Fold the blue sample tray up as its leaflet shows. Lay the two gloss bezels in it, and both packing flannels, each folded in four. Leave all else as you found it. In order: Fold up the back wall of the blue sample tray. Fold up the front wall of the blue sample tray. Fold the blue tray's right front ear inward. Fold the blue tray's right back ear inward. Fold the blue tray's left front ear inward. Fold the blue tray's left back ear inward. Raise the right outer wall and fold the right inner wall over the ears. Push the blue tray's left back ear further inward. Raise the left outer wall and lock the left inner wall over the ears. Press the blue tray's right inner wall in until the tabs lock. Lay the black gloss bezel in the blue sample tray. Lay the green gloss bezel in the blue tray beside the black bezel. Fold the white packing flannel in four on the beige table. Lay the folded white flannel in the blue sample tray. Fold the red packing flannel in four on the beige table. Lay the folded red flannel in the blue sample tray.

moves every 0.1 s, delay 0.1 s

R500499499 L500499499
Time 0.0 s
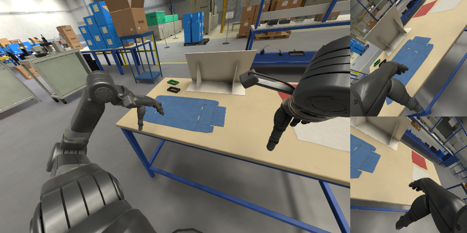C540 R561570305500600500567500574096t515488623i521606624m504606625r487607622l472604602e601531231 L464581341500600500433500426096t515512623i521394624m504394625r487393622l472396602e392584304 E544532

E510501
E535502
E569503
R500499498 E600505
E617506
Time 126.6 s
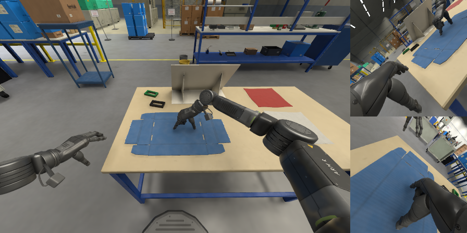C544 R512629357500600500400500498071t515488623i515604624m506544574r490540566l479539559e586576302 L413617314510594533469535412096t515512623i521394624m504394625r487393622l472396602e365545216 E500539

R502499499
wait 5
Li499500500m499509500r500502501
Li497500500m499530494r500525500l501510505
Li495500500m501552474r501555484l504540505
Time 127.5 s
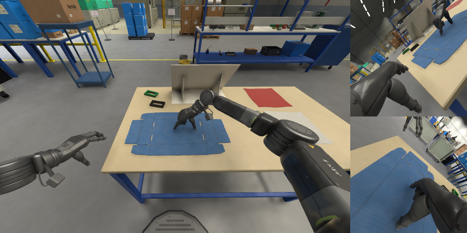C544 R512629357500600500400500498071t515488623i515604624m506544574r490540566l479539559e586576302 L413617314510594533469535412096t515512623i521394624m504396625r487394622l472396602e365545216 E500539

Lm502549454r502558458l507562483
Li497500500m502528459r502536447l506550456
Lm501509477r501511464l503522457
Lr501501486l500501478
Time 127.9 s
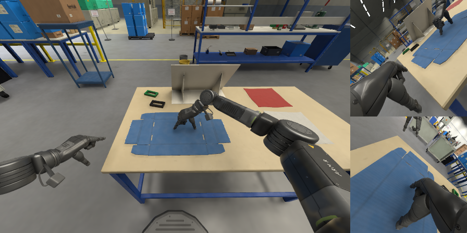C544 R512629357500600500400500498071t515488623i515604624m506544574r490540566l479539559e586576302 L413617314510594533469535412072t515512623i516396624m505455582r489459582l478460585e365545216 E500539

Lr500499497l500499494
Lm500500499r500500498l501500498
Ll501500498
R501501499
R501505499 Ll500500498
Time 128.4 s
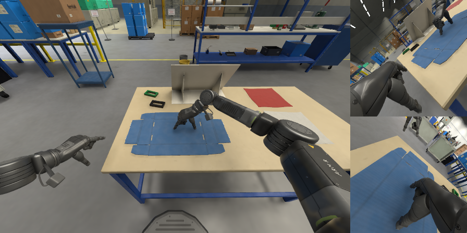C544 R512629357500600500400500498071t515488623i515604624m506544574r490540566l479539559e586576302 L413617314510594534469535412071t515512623i515395624m506457574r490460566l479461562e365545216 E500539

R501508499
R501507499501500500500
R501505499
R501504499
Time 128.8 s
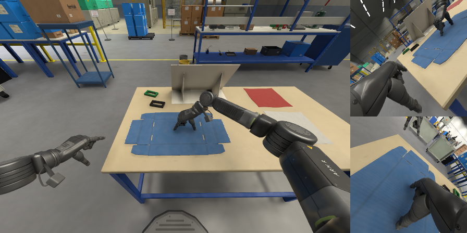C544 R512631357500600500400500498071t515487623i515604624m506544574r490540566l479539559e586578302 L413617314510594534469535412071t515512623i515395624m506457574r490460566l479461560e365545216 E500539

hold
Ri500502499
hold
Ri500503499
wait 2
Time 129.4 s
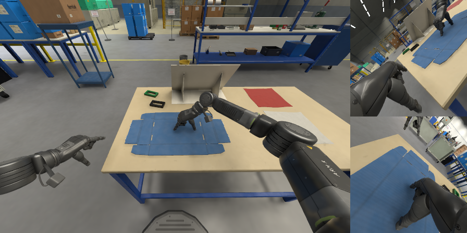C544 R512631357500600501400500498072t515487623i515604624m506544574r490540566l479539559e586578302 L413617314510594534469535412071t515512623i515395624m506457574r490460566l479461560e365545216 E500539

Ri500503499
R501503499t500502501
R496503498i500501500
R489503497t501502501
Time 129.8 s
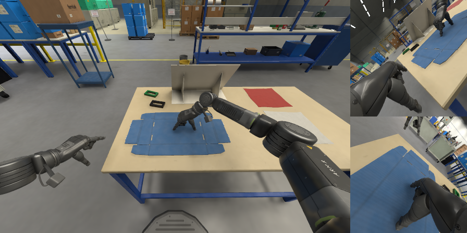C544 R512631357500600501400500498074t515487623i515607623m506544574r490540566l479539559e586578302 L413617314510594534469535412071t515512623i515395624m506457574r490460566l479461560e365545216 E500539

R482503495t501503501
R478503494
R476503494t501504502i501499501
R475503494t501505502
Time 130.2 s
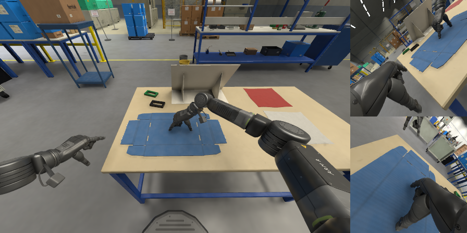C544 R505631355500600501400500498075t515486622i515607623m506544574r490540566l479539559e583578303 L413617314510594534469535412071t515512623i515395624m506457574r490460566l479461560e365545216 E500539

R475503494 L501499500
R475504494t501506502
R475504494
R476504494t501506502
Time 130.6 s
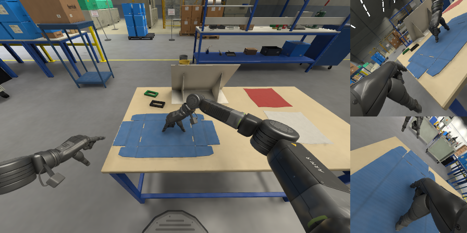C544 R495631354500600501400500498074t515486622i515605624m506544574r490540566l479539559e577579305 L413617314510594534469535412071t515512623i515395624m506457574r490460566l479461560e365545216 E500539

R475504494
R475504494t500507502
R475504494
R476503493
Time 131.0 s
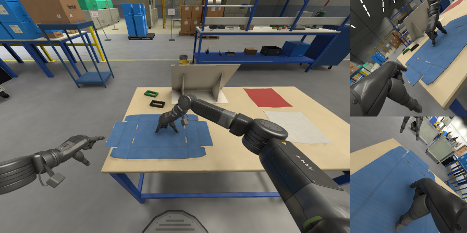C544 R486631352500600501400500498073t515487622i515605624m506544574r490540566l479539559e570579306 L413617314510594534469535412071t515512623i515395624m506457574r490460566l479461560e365545216 E500539

R476503494t501507503
R476504494t501507502
R475504494
R475503494
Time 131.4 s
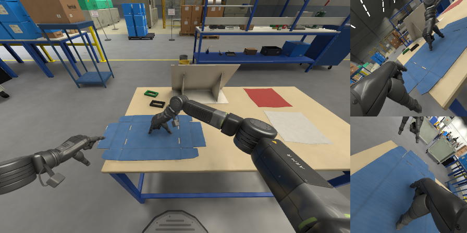C544 R477631350500600501400500498072t515488622i515605624m506544574r490540566l479539559e563579307 L413617314510594534469535412071t515512623i515395624m506457574r490460566l479461560e365545216 E500539

R475503494t501505501
R475503494t501502501
R476503494t501499500
R476503494t500496499
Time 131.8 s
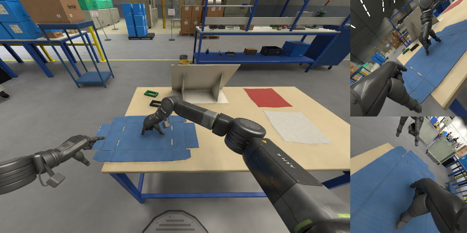C544 R467631348500600501400500498071t515488622i515605624m506544574r490540566l479539559e556579307 L413617314510594534469535412071t515512623i515395624m506457574r490460566l479461560e365545216 E500539

R476503494t500496499i500501500
R476503494
R480503494i500502499
R485503496i501503499
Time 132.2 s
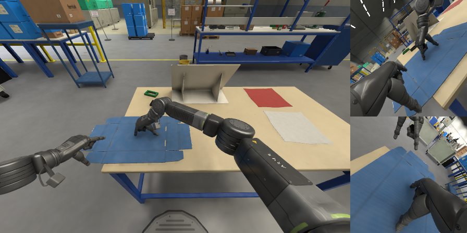C544 R458631346499600500400499498074t515484621i515604624m506544574r490540566l479539559e548579306 L413617314510594534469535412071t515512623i515395624m506457574r490460566l479461560e365545216 E500539

R492503497i501503499
R497503498
hold
Rt501501500
hold
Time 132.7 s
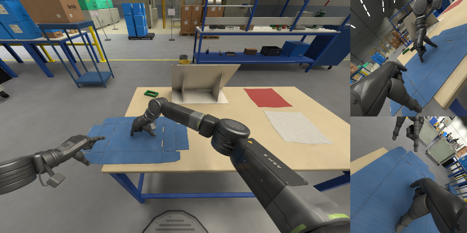C544 R455631345499600501400499498076t515483620i515606624m506544574r490540566l479539559e544579306 L413617314510594534469535412071t515512623i515395624m506457574r490460566l479461560e365545216 E500539

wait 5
Ri501502499
hold
hold
Ri501500500
Ri501498501
Rt500501500i501496501
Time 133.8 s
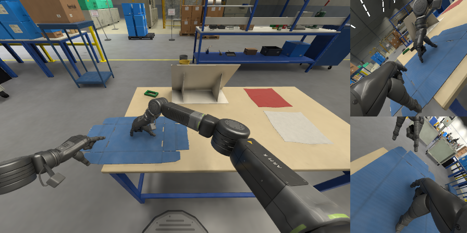C544 R455631345499600501400499498076t515483620i515606623m506544574r490540566l479539559e544579306 L413617314510594534469535412071t515512623i515395624m506457574r490460566l479461560e365545216 E500539

Ri501495502
Ri501493502
Rt500500501i501492503
Ri501491503
R502503499i501490503
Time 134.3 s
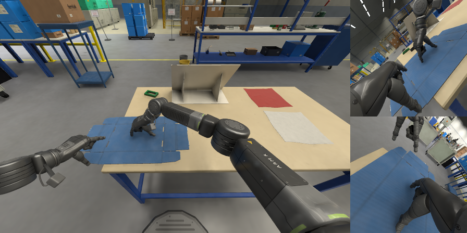C544 R454631345499600501400499498075t515484620i515604624m506544574r490540566l479539559e544579306 L413617314510594534469535412071t515512623i515395624m506457574r490460566l479461560e365545216 E500539

Ri501490502
Rt501501500i501490502
hold
Ri501490502
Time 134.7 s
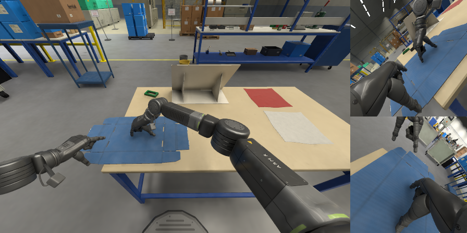C544 R454631345498600501400498498075t515483620i515602625m506544574r490540566l479539559e544579306 L413617314510594534469535412071t515512623i515395624m506457574r490460566l479461560e365545216 E500539

Rt500504502
Rt500504503
Ri501490502
Rt500504502
R503505499
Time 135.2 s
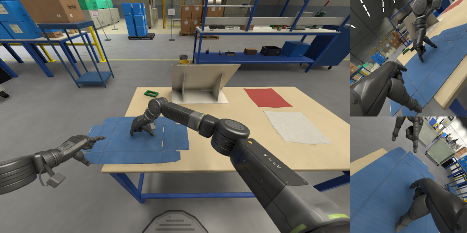C544 R454631345498600501400498498072t515485622i515600625m506544574r490540566l479539559e544579306 L413617314510594534469535412071t515512623i515395624m506457574r490460566l479461560e365545216 E500539

R503508499t500505501
R503510499
R503511499t501505501
R503512499t501506502
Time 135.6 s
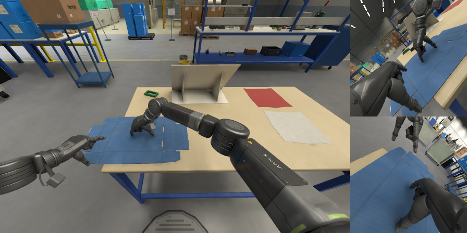C544 R454631345498600501400498498072t515485622i515600625m506544574r490540566l479539559e544579306 L413617314510594534469535412071t515512623i515395624m506457574r490460566l479461560e365545217 E500539

R503513500t501506502
hold
R503513500499499497500t501507502
Rt501508503
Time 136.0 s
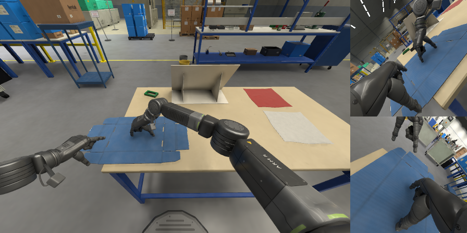C544 R454631346497600501400497498072t515485622i515600625m506544574r490540566l479539559e543580306 L413617314510594534469535412071t515512623i515395624m506457574r490460566l479461560e365545217 E500539

hold
Rt500509503
hold
R504514499t500510503
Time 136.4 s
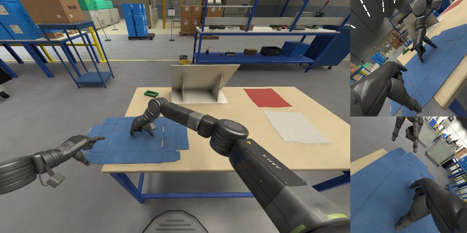C544 R454631346498600500400498497071t515486622i515600625m506544574r490540566l479539559e542579306 L413617314510594534469535412071t515512623i515395624m506457574r490460566l479461560e365545217 E500539

hold
Lt500499500i500503501
Rt501510503 L501501500t500497501i500502501
L501502499501499500500t500495501i500505501
Rt501511503 L502504498t500494501i500504501
L502504497502498499500t500485503i500513503m500500498r500500499l500499498
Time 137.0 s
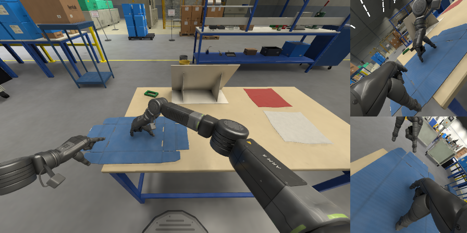C544 R454631346498600501400498497071t515486622i515600625m506544574r490540566l479539559e543579306 L413618313510593534469536412067t515509624i515399625m506457574r490460566l479461560e365546216 E500539

L503505496502498499500t500497500i500498499m500499500r500500501l500500499
Rt501511503 L503505497502498499500t500497499i500498498m500500501r500500501
Rt501512503i502491502 L503506497502498499500t500496498i500501498m500500501
L503507498502498499500t500495498i500503498
